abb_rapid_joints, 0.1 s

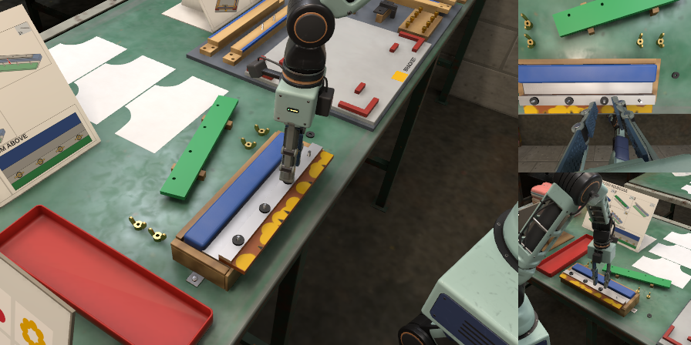R joints 26 33 47 121 -36 42 13, 426 96 930, 0 0 -100, 53 -85 0, 34. Torso joints 385. Base. Camera 12 571 1520, 51 -49 -70, -65 -75 5
MoveAbsJ [26.0,32.6,47.5,120.6,-36.1,42.2,12.7], vmax, fine, tool0;
g_MoveTo 34.2;
Set_torso [385.3];
Set_base [0.0,0.0,0.0];

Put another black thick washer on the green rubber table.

MoveAbsJ [25.0,33.4,46.2,121.0,-37.2,41.0,13.7], vmax, fine, tool0;
Set_base [0.0,0.1,0.0];
